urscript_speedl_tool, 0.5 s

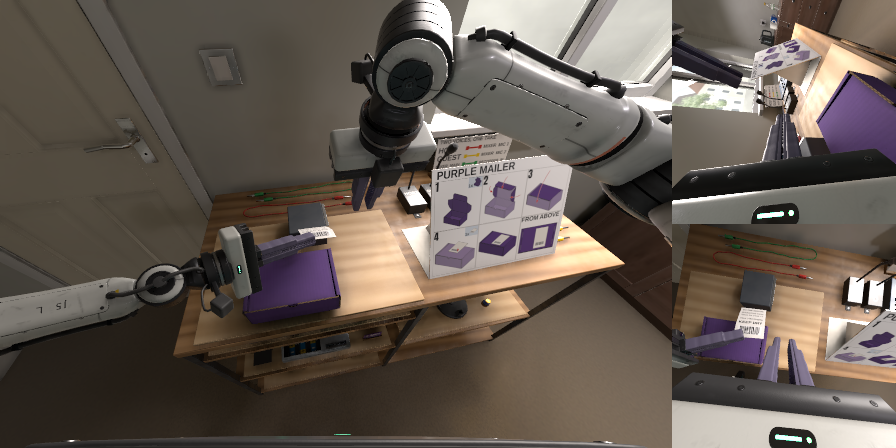R 51 285 323, -5 94 34, 98 -1 19, 15. L -61 383 311, 81 22 55, 0 93 -38, 0. Base. Head 0 47. Camera 571, 0 73 68, 100 0 0

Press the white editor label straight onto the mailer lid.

speedl(in_tool([-0.020, -0.100, 0.078, -0.02, -0.27, 0.01]), a=5) # right
rq_move(226) # right
speedl(in_tool([0.008, 0.057, -0.062, -0.10, 0.11, 0.08]), a=5) # left
rq_move(255) # left
set_base([0.000, 0.000, 0.000])
set_head([0.00, 0.00])
